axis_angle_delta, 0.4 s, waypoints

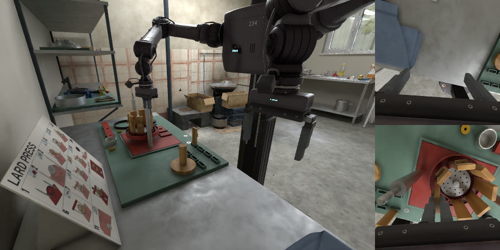R 489 -282 201, 0 0 -100, 22 -98 0, 9. L 505 330 265, 0 0 -100, 0 -100 0, 110. Base. Camera 882 474 451, -61 -70 -36, -76 66 0

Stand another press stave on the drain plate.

right position: 0.0 0.1 -2.2; rotation: 0.51 0.18 0.84 0.1; gripper: 0.0
left position: 0.0 0.0 0.0
base: 0.0 0.0 0.0
